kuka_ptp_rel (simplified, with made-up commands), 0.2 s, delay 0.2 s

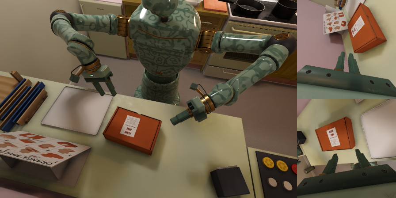R joints 138 45 -98 101 138 -86 84, 597 -139 186, 17 38 -91, -2 -92 -39, 55. L joints 162 52 -146 114 -3 10 15, 643 165 186, 55 -72 -43, -26 34 -90, 13. Torso joints 97. Base. Camera 928 125 711, -56 -13 -82, -28 96 4

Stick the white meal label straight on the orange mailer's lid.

END
